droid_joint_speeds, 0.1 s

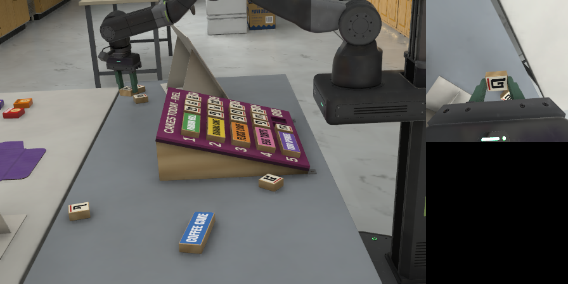R joints 9 79 25 -6 78 109, 785 -203 887, -5 -10 -99, 89 -45 0, 45. Torso joints 531. Base. Camera 461 1640 1424, 2 -93 -38, -100 0 -5

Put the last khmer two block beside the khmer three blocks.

[0.00, -0.15, -0.02, 0.00, 0.18, -0.02, 0.69, -0.001, 0.000, 0.000, 0.00]
